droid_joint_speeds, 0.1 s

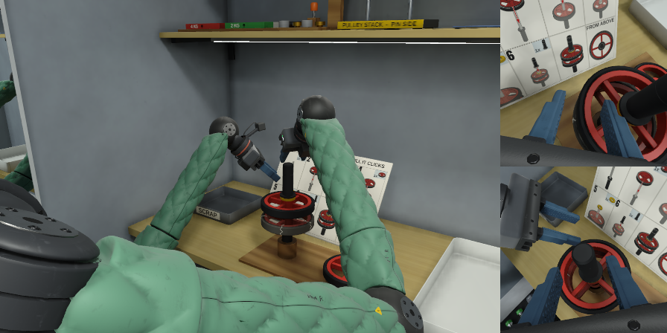R joints 60 15 -44 92 -121 78 -3, 905 95 337, 37 60 -71, 85 -52 0, 50. L joints 39 4 2 95 30 -95 152, 951 205 247, 57 -44 -70, -62 -79 0, 41. Torso joints 780. Base. Camera 11 -597 680, 68 66 -31, 69 -72 -2

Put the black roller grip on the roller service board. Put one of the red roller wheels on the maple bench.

[-0.01, -0.09, -0.07, -0.15, -0.07, -0.10, -0.04, 0.55, -0.01, -0.08, -0.06, -0.13, -0.08, 0.15, -0.02, 0.63, -0.001, 0.000, 0.000, 0.00]
